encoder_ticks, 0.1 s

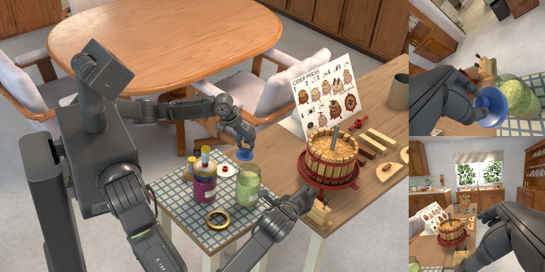R joints 14 44 13 114 -101 63 -152, 523 -277 435, 24 75 -62, 96 -7 29, 81, tips 13 -10 103, 18 89 104, 3 90 105, -11 90 102, -24 88 86. L joints 46 29 -40 82 53 -68 -13, 612 151 237, 2 4 -100, -74 67 2, 8, tips 13 -25 104, 13 -54 105, 5 -38 53, -9 -35 47, -18 -35 43. Torso joints 843. Base. Camera -104 -1075 1441, 32 71 -63, 92 -40 1
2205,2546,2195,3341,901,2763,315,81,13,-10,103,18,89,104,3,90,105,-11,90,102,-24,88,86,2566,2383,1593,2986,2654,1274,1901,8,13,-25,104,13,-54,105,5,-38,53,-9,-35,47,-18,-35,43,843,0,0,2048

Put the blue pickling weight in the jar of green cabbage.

2205,2545,2195,3341,901,2763,315,81,13,-10,103,18,89,104,3,90,105,-11,90,102,-24,88,86,2561,2333,1568,2984,2581,1288,1976,0,14,-37,101,15,-43,102,5,-38,53,-9,-35,47,-18,-34,43,843,0,0,2048
